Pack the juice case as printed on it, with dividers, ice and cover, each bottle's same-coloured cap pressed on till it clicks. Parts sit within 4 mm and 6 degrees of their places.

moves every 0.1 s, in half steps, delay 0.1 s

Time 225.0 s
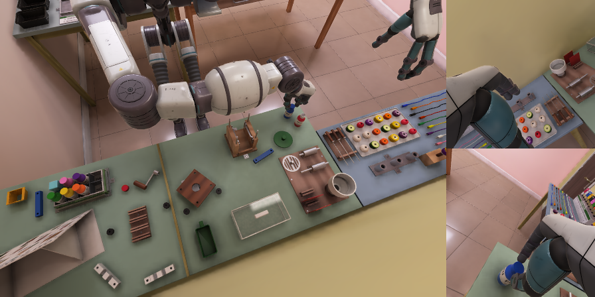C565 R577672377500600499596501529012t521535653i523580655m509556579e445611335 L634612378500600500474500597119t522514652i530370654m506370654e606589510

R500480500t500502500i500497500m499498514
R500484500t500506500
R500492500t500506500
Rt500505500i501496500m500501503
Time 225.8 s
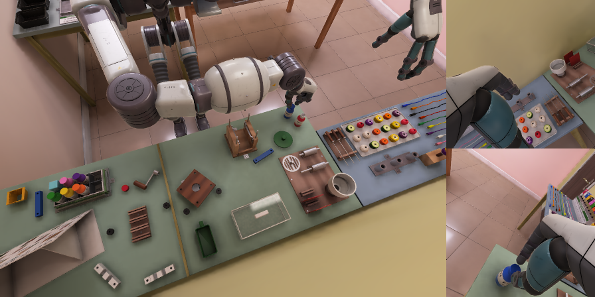C565 R577668377500600499596501529005t522539653i524575655m508554593e445610335 L634612378500600500474500597119t522514652i530370654m506370654e606589510

R499506498t500501500i500502500m500500501
R500512500t500501500i500501500
R500516500e504500502
R500524500
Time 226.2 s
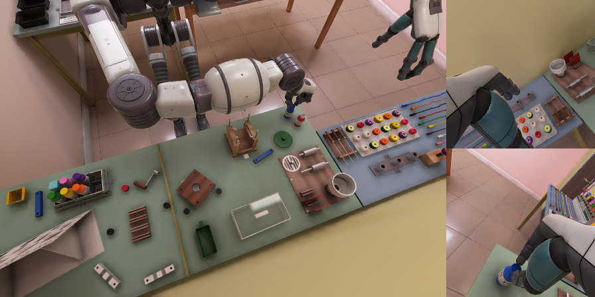C565 R577670377500600499596501529003t522541653i524574655m508554593e445611335 L634612378500600500474500597119t522514652i530370654m506370654e606589510

R500532500i499502500
Rt500501500
R500530500500500503500
hold
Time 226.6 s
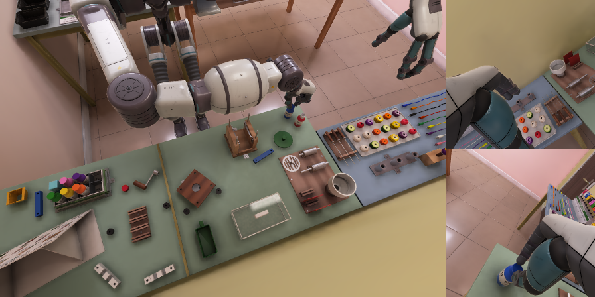C565 R577670377500600499596500529003t521541653i524574654m508554593e445611336 L633612378500600500474500597119t522514652i530370654m506370654e606589510

Rt501501501i499502501
R502526499t502502501
R500510497i500498500
R502496499t503498501i500501500
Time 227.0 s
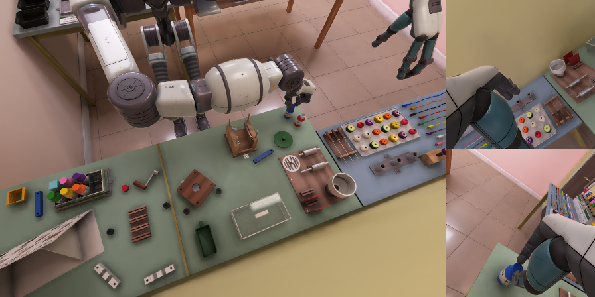C565 R577671377499600498596501529004t520541653i523578655m508554593e445610336 L633612378500600500474500597119t522514652i530370654m506370654e606589510

R502494499t502493501i499504500
R500492500t502488500i499509499
R498492501t500488499i499507499
R498492501t499494499
